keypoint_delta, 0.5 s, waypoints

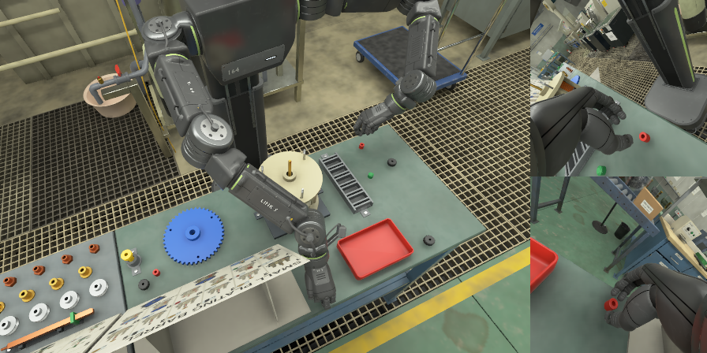R 99 804 201, 0 100 0, 24 0 -97, 23, tips 12 21 104, 20 57 105, 6 58 105, -8 34 56, -18 33 50. L 279 742 672, 0 100 0, 100 0 6, 24, tips 13 -21 104, 20 -58 106, 5 -58 105, -8 -34 56, -18 -33 50. Base. Camera 824, -5 82 57, 100 6 0

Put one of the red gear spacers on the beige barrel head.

R500506500504500484496500516t500509500i500490500m500492500r500500500l500500500 L500500500504500500495500500t500500500m500500500r500500499l500500500 B500500500
